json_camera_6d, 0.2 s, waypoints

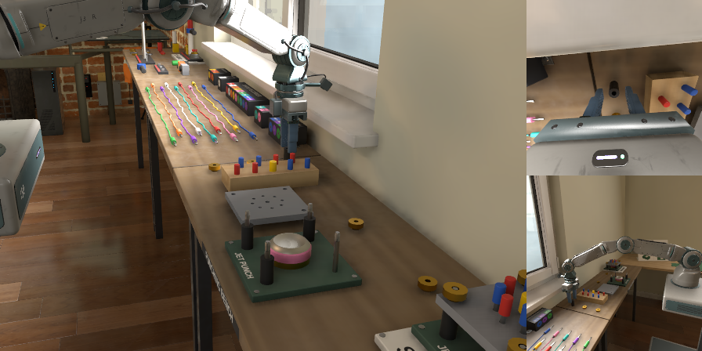R 61 -74 1273, -1 94 35, 29 34 -89, 40. Base. Camera 428, 2 -94 -35
{"arm": {"position": [0.061, -0.074, 1.273], "rotation": [0.956, -0.097, 0.277, 0.294, 0.339, -0.894], "gripper": 0.040}, "base": [0.000, 0.000, 0.000]}

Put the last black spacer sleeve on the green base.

{"arm": {"position": [0.060, -0.059, 1.279], "rotation": [0.956, -0.098, 0.277, 0.294, 0.339, -0.894], "gripper": 0.040}, "base": [0.000, 0.000, 0.000]}
